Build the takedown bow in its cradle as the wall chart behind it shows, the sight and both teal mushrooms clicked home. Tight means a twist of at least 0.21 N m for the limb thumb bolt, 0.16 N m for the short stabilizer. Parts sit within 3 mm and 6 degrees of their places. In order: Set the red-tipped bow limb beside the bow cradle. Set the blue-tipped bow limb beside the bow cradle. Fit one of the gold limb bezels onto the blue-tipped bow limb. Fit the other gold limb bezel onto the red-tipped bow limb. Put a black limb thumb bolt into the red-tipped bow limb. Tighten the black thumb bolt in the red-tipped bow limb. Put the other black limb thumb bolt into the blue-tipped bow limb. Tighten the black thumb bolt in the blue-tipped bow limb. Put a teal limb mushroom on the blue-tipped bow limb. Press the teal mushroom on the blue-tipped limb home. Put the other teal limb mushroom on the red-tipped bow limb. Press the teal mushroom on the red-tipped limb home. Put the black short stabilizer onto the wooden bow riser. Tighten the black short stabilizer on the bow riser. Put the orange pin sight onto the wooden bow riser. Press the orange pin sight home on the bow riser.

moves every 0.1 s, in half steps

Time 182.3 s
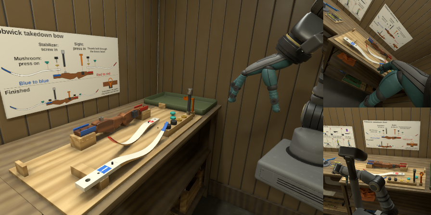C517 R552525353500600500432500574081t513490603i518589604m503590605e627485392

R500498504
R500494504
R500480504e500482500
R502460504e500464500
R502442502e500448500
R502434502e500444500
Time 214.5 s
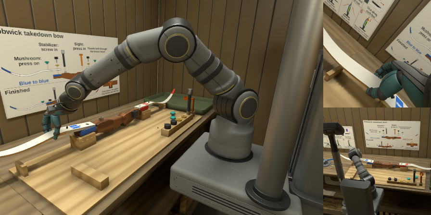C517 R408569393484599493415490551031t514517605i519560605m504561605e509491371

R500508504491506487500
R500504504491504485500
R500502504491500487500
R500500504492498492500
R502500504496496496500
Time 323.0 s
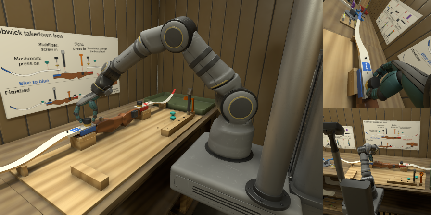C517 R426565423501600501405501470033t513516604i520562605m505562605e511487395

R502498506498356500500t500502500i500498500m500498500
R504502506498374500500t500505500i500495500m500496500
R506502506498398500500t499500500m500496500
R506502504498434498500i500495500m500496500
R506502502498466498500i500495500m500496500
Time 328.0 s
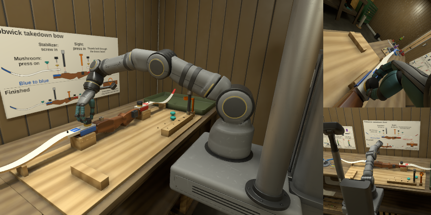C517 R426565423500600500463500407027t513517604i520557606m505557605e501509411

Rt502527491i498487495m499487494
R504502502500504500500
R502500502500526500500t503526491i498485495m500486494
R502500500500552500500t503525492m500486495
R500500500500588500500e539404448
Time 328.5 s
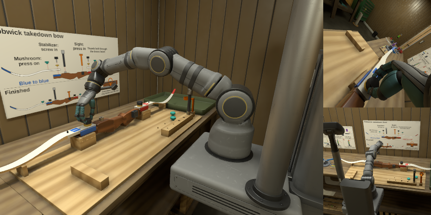C517 R426565423500600500453500412024t512520604i520556605m505557605e502504409

R502500500500616500500
R502500502500636498500
R502500502500644498500
R502502502500646498500
R504504502500646500500e522468387
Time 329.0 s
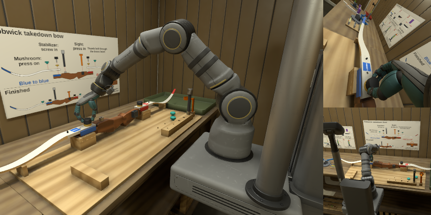C517 R426565423501600500402501480024t512520604i520556605m505556605e512486395

R504506502500646500500
R504506502500646500500
R502502502502644500500
R502500500504644500500
R500498500504646500500
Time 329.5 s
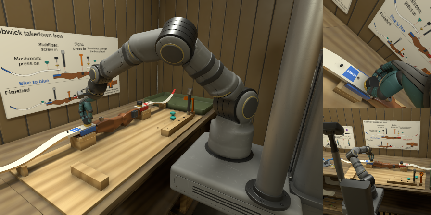C517 R426565424500600498431502572024t513520604i521556605m505556605e507495365

R500500498504646498500
R500500500504648498500
R500500500504644498500t502520494i498489497m500490496
R500502500502626498500t501507499i499496499m500496499
R502502500502598498500t501499500i500501500m500500499
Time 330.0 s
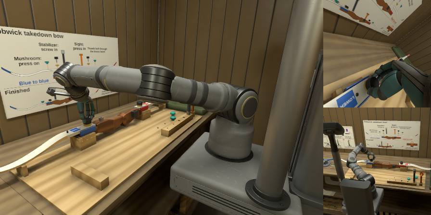C517 R425565424499600500523501597025t512519604i520556605m505557605e495519367

R504502498500540498500t502499500i500501500m500501500
R504502498500482498500t502498500i500502500m500501500e508502470
R504500498500424498500t502498500i500502500m500502500
R504498498500386498500t501496500i500504500m500503500
R504498500500364500500t500497500m500503500
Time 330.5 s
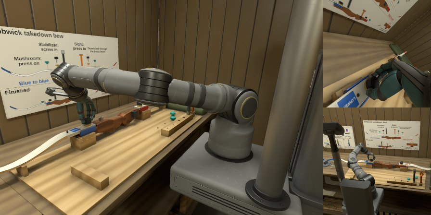C517 R425565424499600499513501599032t513516604i521560605m505560605e496519364

R504500500502356498500
R506504502502354500500
R506506502502354500500t500501500
R504504502500354500500t500502500e555358639
R502498500502354502500
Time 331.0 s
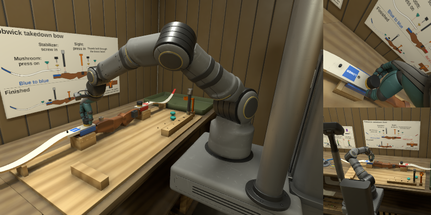C517 R427567424502600498423502564035t513515604i521563605m505562605e508493368

R498490500502354504500
R498486500502354504500i499498500m501500500e516478649
R496486502500352506500m501499500e492518622
R498490502498352504500
R498496504496352502500
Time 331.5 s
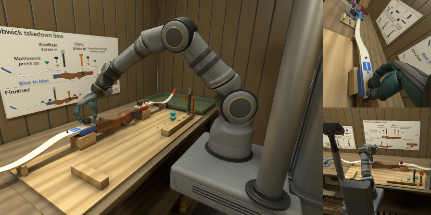C517 R426566423501600501405501469034t513516604i520562605m506563605e511487396

R502498504496356502500t499503500i500497500m500497500
R504500506496374500500t499505500i500495500m500494500
R506502506498398500500t499500500i500495500
R506502504498436500500i500494500m500494500
R506502502500466498500t499502500i500499500m500499500
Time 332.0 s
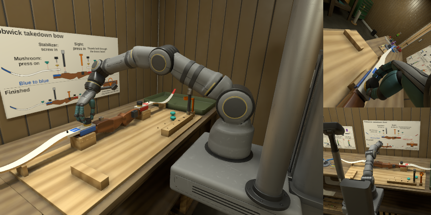C517 R426565423499600500458500409028t513516605i520557606m506558606e501506410

Rt501513498i500495499m500495498
R504502504t502523494i499491497m499491496
Rt503528490i498487495m499486494
hold
Rt502526491i498486496m500484494
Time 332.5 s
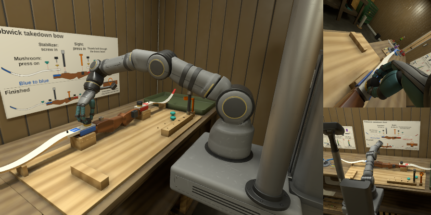C517 R426565424500600500463500407024t513521604i520556605m505558605e501509411

R502500502500514500500
R500500502500538500500
R500500500500572500500
R500500500500604500500e545396440
R500500502500628500500
